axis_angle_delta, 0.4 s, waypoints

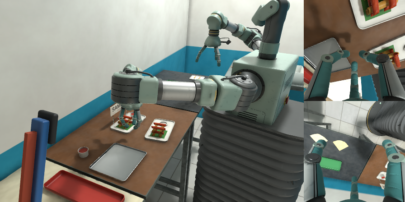R 398 -337 272, 0 0 -100, 0 100 0, 142, tips 0 -82 147, 71 41 147, -71 41 147. L 463 293 90, -2 5 -100, 37 -93 -5, 28, tips 0 22 147, 19 -11 147, -19 -11 147. Base. Camera -164 933 628, 57 -71 -42, -78 -63 1

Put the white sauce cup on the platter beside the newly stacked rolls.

right position: 0.0 0.0 0.0
left position: 5.2 12.4 -0.1; rotation: -0.91 -0.41 0.08 1.7; gripper: 2.8; thumb: 0.0 0.0 0.0; index: 0.0 0.0 0.0; middle: 0.0 0.0 0.0
base: 0.0 0.0 0.0
